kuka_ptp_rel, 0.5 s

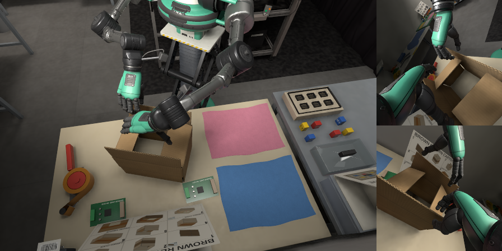R joints 67 10 -60 92 36 -88 44, 521 75 1080, 1 0 -100, 95 33 1, 26, tips 15 27 124, 21 67 125, 4 69 125, -13 69 122, -27 71 109. L joints 81 25 -48 45 -90 93 108, 613 190 1113, 6 1 -100, -5 100 1, 96, tips 15 25 116, 21 -119 116, 4 -119 118, -12 -120 114, -28 -115 94. Torso joints 341. Base. Camera 835 454 1711, -45 -25 -86, -49 87 0

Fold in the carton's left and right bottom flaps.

R: PTP_REL {A1 -0.71, A2 0.17, A3 -0.43, A4 -0.10, A5 -0.54, A6 0.80, A7 0.09}
R: GRIP(21.6)
R: SET_thumb({thumb_x -1.1, thumb_y -4.9, thumb_z 2.5})
R: SET_index({index_x 0.0, index_y 0.4, index_z 1.3})
R: SET_middle({middle_x 0.0, middle_y -4.3, middle_z -0.4})
R: SET_ring({ring_x 0.0, ring_y -1.8, ring_z 0.0})
R: SET_little({little_x 0.0, little_y -1.5, little_z 0.0})
